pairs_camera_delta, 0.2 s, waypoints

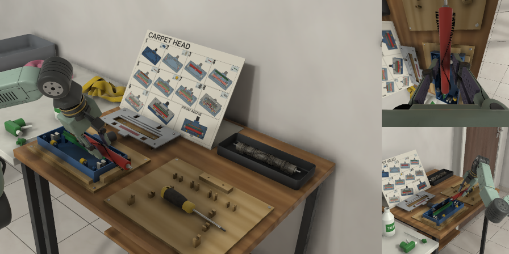R -238 47 1116, 23 63 74, -62 68 -39, 29. Base. Camera 706, 4 -87 -48

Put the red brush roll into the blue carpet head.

position x=-43 y=-23 z=+38 rotation rx=+0.6 ry=-0.7 rz=+0.3 grip=-6
